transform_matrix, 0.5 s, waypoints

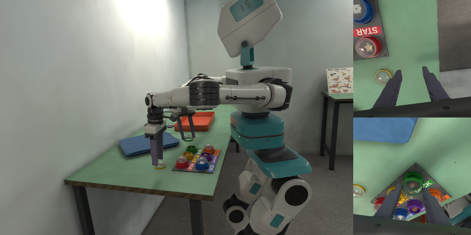R 351 -152 84, -12 39 -91, -96 -29 0, 51. L 506 122 88, 6 -2 -100, 32 95 0, 50. Base. Camera 415 1025 485, -1 -97 -24, -100 3 -9
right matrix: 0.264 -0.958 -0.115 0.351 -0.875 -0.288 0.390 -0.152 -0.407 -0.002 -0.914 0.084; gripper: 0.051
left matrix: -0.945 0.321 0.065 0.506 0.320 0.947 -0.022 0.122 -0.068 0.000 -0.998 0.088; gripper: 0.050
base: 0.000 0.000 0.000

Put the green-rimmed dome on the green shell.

right matrix: 0.131 -0.990 -0.054 0.340 -0.905 -0.142 0.401 -0.128 -0.404 -0.004 -0.915 0.064; gripper: 0.043
left matrix: -0.945 0.321 0.066 0.506 0.320 0.947 -0.022 0.123 -0.070 0.001 -0.998 0.089
